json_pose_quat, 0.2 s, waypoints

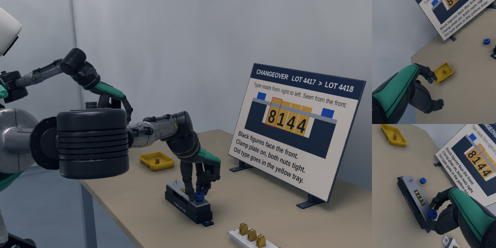R 495 -201 68, 1 -1 -100, 87 49 1, 30, tips 15 24 124, 24 69 125, 6 69 125, -10 40 66, -21 40 59. L 436 185 165, 0 -1 -100, -100 -1 0, 51, tips 15 -14 124, 23 -80 126, 6 -79 125, -10 -40 66, -21 -39 59. Base. Camera 11 -1055 511, 46 85 -27, 87 -48 -4
{"right": {"position": [0.495, -0.201, 0.068], "rotation": [0.006, 0.505, 0.863, 0.000], "gripper": 0.030, "thumb": [0.015, 0.024, 0.124], "index": [0.024, 0.069, 0.125], "middle": [0.006, 0.069, 0.125], "ring": [-0.010, 0.040, 0.066], "little": [-0.021, 0.040, 0.059]}, "left": {"position": [0.436, 0.185, 0.165], "rotation": [0.003, 0.710, -0.704, 0.002], "gripper": 0.051, "thumb": [0.015, -0.014, 0.124], "index": [0.023, -0.080, 0.126], "middle": [0.006, -0.079, 0.125], "ring": [-0.010, -0.040, 0.066], "little": [-0.021, -0.039, 0.059]}, "base": [0.000, 0.000, 0.000]}

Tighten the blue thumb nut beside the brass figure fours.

{"right": {"position": [0.497, -0.203, 0.068], "rotation": [0.004, 0.203, 0.979, 0.004], "thumb": [0.016, 0.024, 0.124], "index": [0.023, 0.069, 0.126], "middle": [0.007, 0.070, 0.125]}, "left": {"rotation": [0.002, 0.713, -0.701, 0.000], "index": [0.024, -0.080, 0.126], "middle": [0.007, -0.079, 0.125]}}
